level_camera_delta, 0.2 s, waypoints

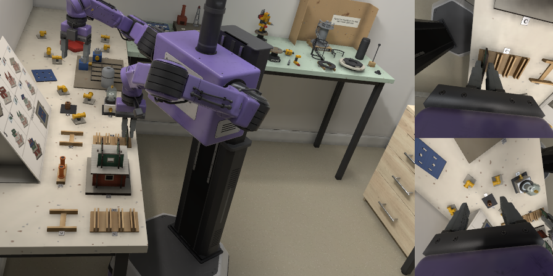R -355 685 1507, 0 100 0, 99 0 -15, 70. L -115 821 1270, 0 100 0, -98 0 -19, 15. Base. Camera 863, 10 53 84, 98 -19 0

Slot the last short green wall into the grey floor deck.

R500501500500498500500 L500485499500500500485 B500500500
